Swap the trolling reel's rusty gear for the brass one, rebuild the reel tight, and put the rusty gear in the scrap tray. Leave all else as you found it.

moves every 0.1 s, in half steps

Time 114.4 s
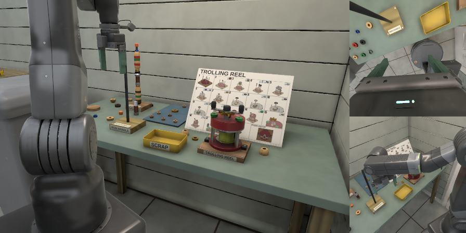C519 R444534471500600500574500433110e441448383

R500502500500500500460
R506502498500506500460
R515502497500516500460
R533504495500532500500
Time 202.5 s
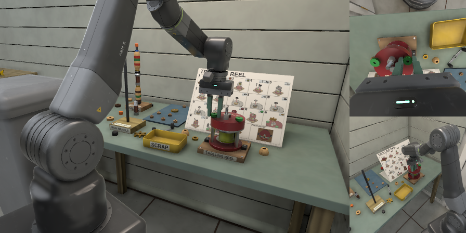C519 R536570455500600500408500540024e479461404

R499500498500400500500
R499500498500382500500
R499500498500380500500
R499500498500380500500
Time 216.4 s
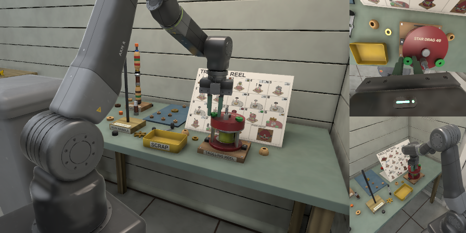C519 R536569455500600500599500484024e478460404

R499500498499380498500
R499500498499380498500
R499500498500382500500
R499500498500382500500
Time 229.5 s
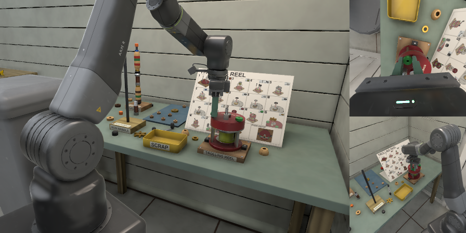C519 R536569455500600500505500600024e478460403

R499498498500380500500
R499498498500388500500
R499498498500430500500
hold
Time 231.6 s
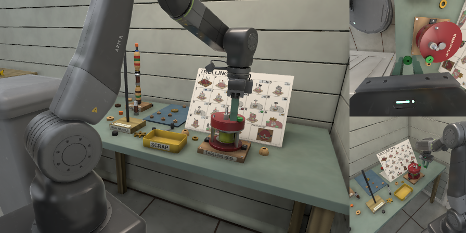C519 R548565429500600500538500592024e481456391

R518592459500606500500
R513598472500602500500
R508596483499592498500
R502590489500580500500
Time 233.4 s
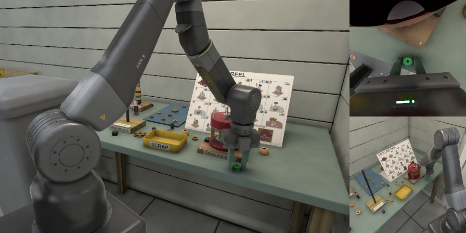C519 R552603421500600500600500508033e501470402

R499476498
R498470501501510497500
R498468501500526500500
R499456498500554500500
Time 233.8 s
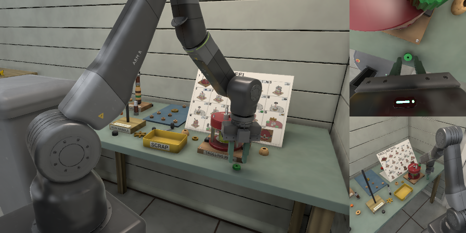C519 R552596421500600500600500493033e497467399

R499442498500580500500
R498430501500600500500
R499426503500610500500
R501426504500614500500
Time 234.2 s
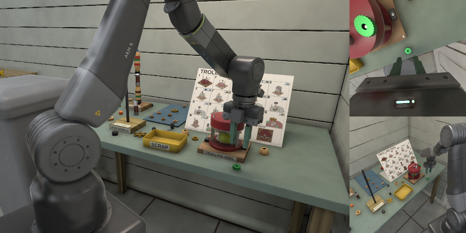C519 R552580421500600500568500426033e490461394

R502426506500614500500
R502428511500616500500
R501432516500616500500
R502438521500614500500
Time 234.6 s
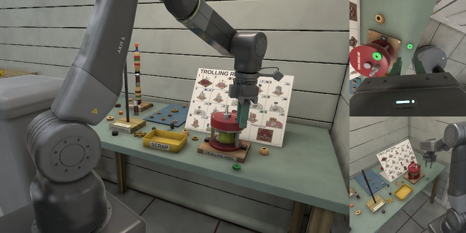C519 R552564424500600500487500401033e483456389

R505442528500614500500
R507448539502616499500
R508456548502616499500
R511468555501614502500
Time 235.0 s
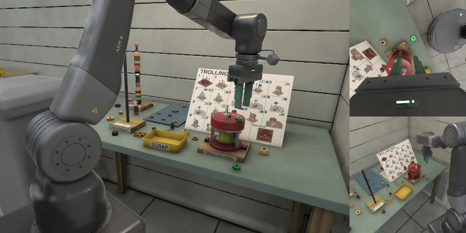C519 R554554432501600500423500437033e481456390

R511482560501614502500
R510500554500616500500
R506514544502612499500
R505528528502598499500
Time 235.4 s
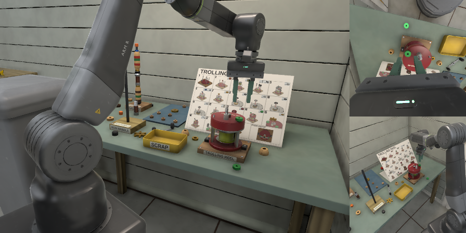C519 R556554444500600500403500526033e484459397

R502536513500578500500
R501538504500548500500
R500536500502522499500
R499544498
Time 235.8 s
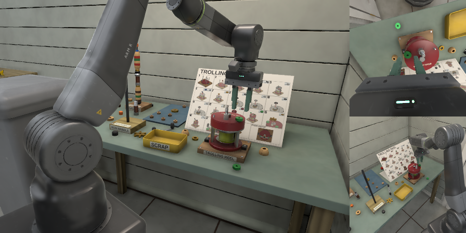C519 R556562445500600500416500554033e487462400

R499554498
R500546500
R499530498500500500467
hold
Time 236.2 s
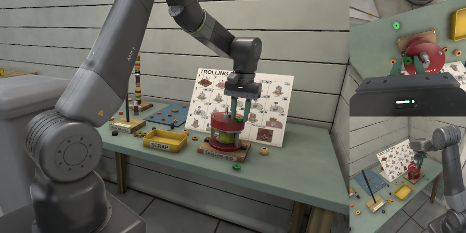C519 R556570445500600500416500554033e489464402

R497504499
hold
hold
hold
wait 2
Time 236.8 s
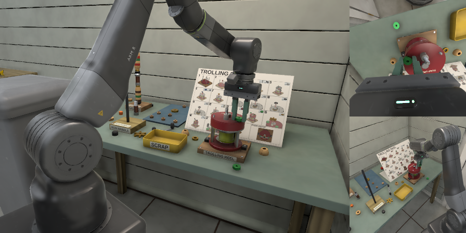C519 R556570445500600500416500554024e489464402

R500500500500450500500
R500500500500400500500
R500500500500382500500
R500500500500380500500
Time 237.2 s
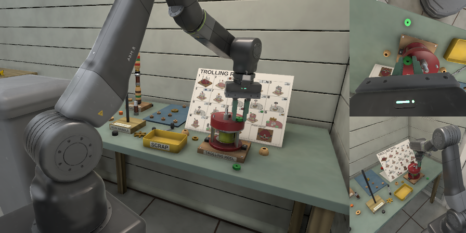C519 R556570445500600500400500499024e490464402

R500500500499380498500
R500500500499380498500
R500500500500380500500
R500500500500382500500
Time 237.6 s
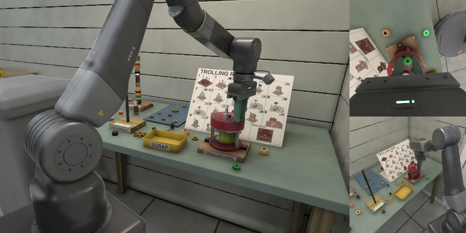C519 R556570445500600500439500421024e490464402

R500500500500382500500
R500500500500380500500
R500500500500380500500
R500500500500380500500
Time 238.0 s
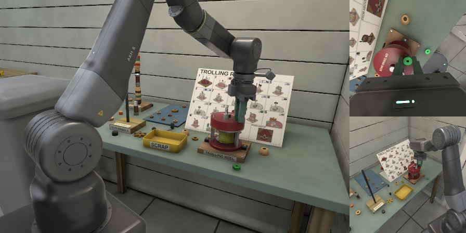C519 R556570445500600500524500403024e490464402

R500500500499380498500
R500500500499382498500
R500500500499382498500
R500500500499380498500
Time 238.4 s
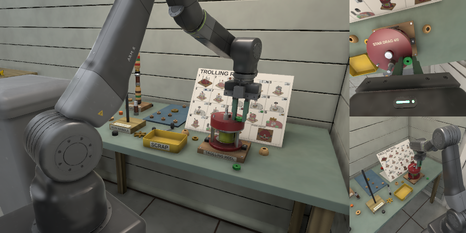C519 R556570445500600500591500458024e490464402

R500500500499380498500
R500500500500380500500
R500500500500380500500
R500500500500382500500
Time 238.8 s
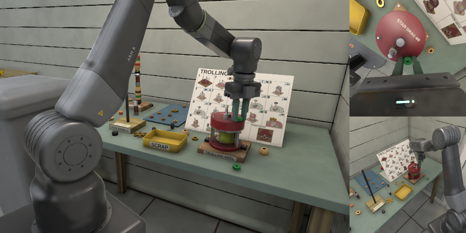C519 R556570445500600500589500545024e490464402

R500500500500382500500
R500500500500380500500
R500500500500380500500
R500500500500380500500
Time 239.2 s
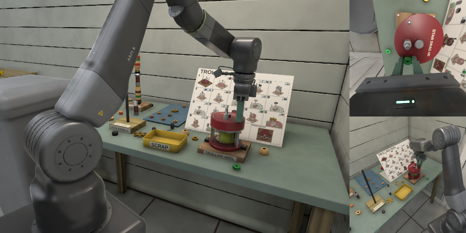C519 R556570445500600500520500598024e490464402

R500500500500380500500
R500500500500390500510
R500500500500430500509
hold
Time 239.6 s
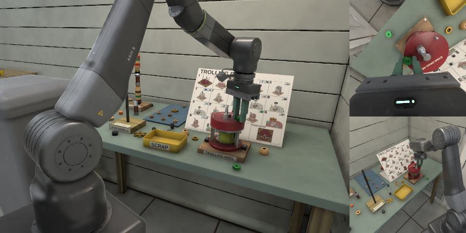C519 R556570445500600500449500586024e490464402

hold
hold
hold
hold
hold
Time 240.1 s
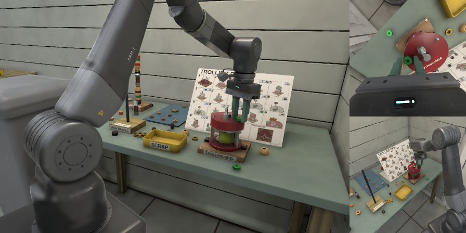C519 R557570445500600500448500585033e490464402

R497502499500550500500
R497502499500598500500
R499500498500616500500
R499500498500618500500
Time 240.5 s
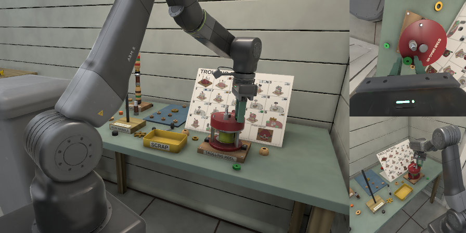C519 R556570445500600500514500599033e490464402

R499502498502620499500
R499502498500620500500
R499500498500618500500
R500502500500618500500
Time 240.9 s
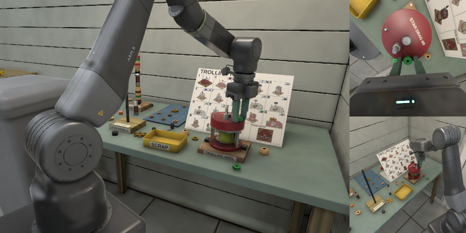C519 R556570445500600500580500560033e489464402

R498502501500618500500
R499502498500618500500
R499500498500620500500
R499500498500620500500
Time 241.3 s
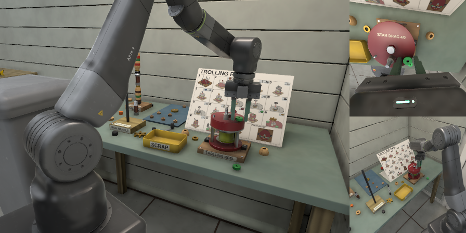C519 R556570445500600500597500475033e489464402

R500502500500618500500
R499502498500618500500
R499500498500618500500
R497500499500618500500
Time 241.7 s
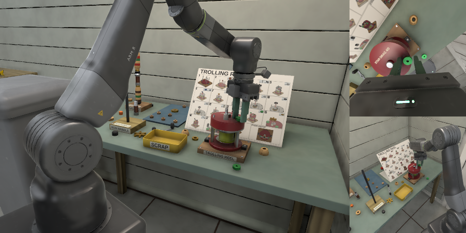C519 R556570445500600500531500405033e489464402

R498502501502620499500
R500502500502620499500
R499500498500618500500
R499500498500618500500
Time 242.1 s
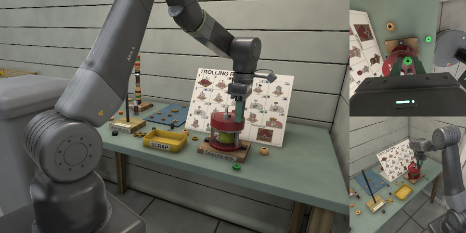C519 R556570445500600500446500416033e489464402

R500502500502618499500
R500502500502618499500
R499500498500620500500
R499500498500620500500
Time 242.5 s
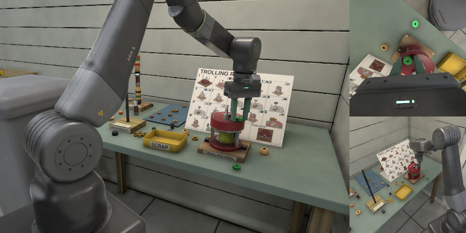C519 R556570445500600500400500490033e489464402

R499502498500618500500
R499502498502610499467
R500502500502572499500
R498500501500522500500
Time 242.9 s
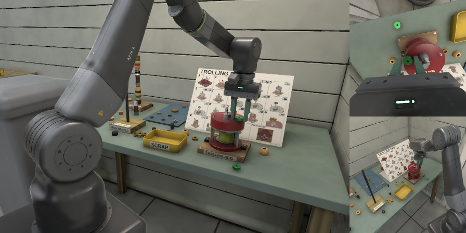C519 R556570445500600500415500552031e489464402

R497500499500458500500
R499500498500406500500
R499500498500384500500
R499500498500380500500
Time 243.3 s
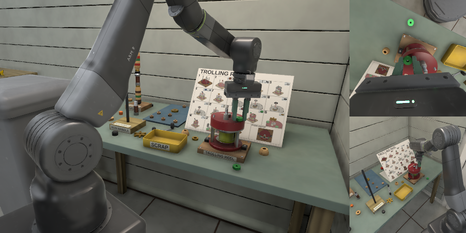C519 R556570445500600500401500487023e489464402

R499500498500380500500
R499500498500382500500
R499500498500382500500
R499500498500380500500
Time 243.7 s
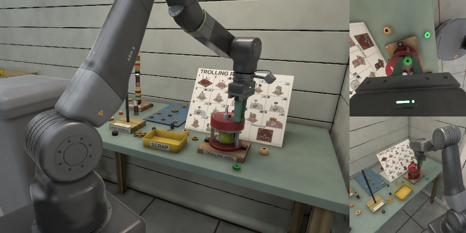C519 R556570445500600500448500415023e489464402

R500500500500380500500
R500500500500380500500
R500500500500380500500
R500500500500382500500
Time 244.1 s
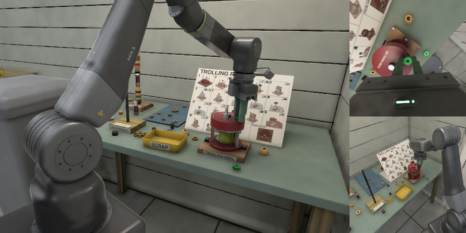C519 R556570445500600500535500406023e489464402

R500500500500382500500
R500500500500380500500
R500500500500380500500
R500500500500380500500
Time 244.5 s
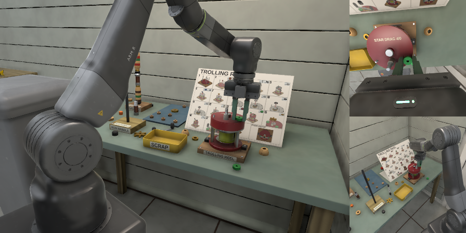C519 R556570445500600500591500458023e489464402

R500500500500380500500
R500500500500380500500
R498500501500382500500
R498500501500382500500
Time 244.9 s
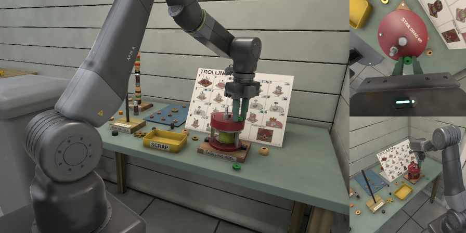C519 R556570445500600500584500554023e489464402

R498500501500380500500
R498500501500380500500
R497500499498380501500
R497500499498380501500
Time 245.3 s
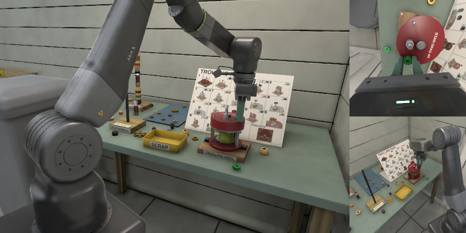C519 R556570445500600500509500600023e489464402

R497500499500382500500
R497500499500390500510
R499500498500430500509
R499500498500474500500
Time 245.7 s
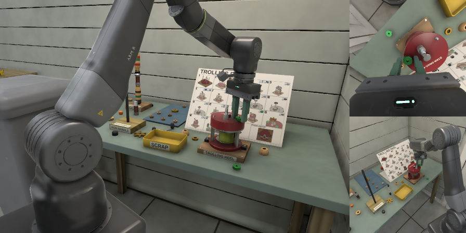C519 R556569445500600500448500585033e489464402

hold
R498502501
hold
hold
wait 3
